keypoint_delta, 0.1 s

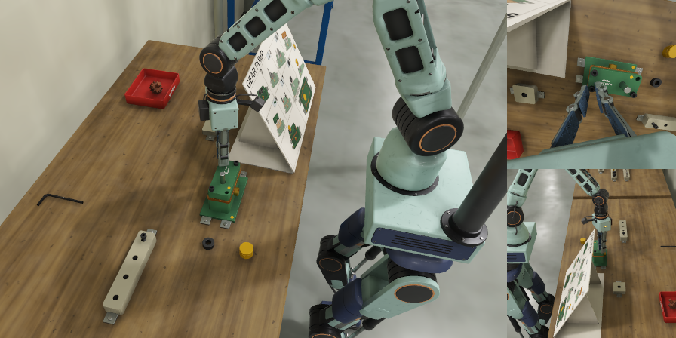R -53 720 735, -1 100 0, 20 0 -98, 18. Base. Camera 822, 3 72 69, 100 -3 0

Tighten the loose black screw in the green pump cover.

R499501500487499498518500501 B500500500
